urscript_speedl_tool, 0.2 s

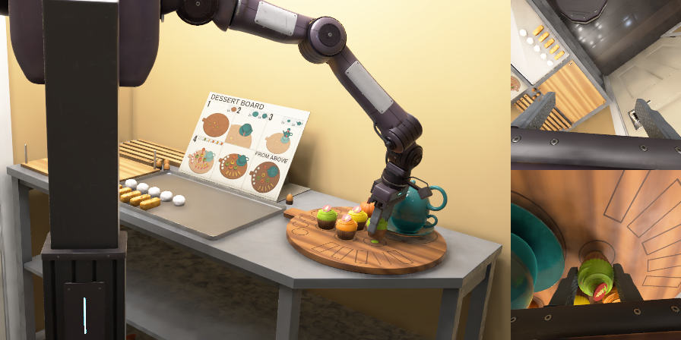R 347 597 1551, -19 97 14, -62 0 -79, 47. L -609 74 1823, 0 100 0, -99 0 -16, 110. Base. Camera 665, 2 29 96, 100 -5 0

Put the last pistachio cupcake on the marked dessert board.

speedl(in_tool([0.012, 0.003, 0.050, 0.00, -0.01, -0.01]), a=5) # right
rq_move(150) # right
speedl(in_tool([0.003, 0.003, -0.001, 0.00, 0.00, 0.00]), a=5) # left
rq_move(0) # left
set_base([0.000, 0.000, 0.00])
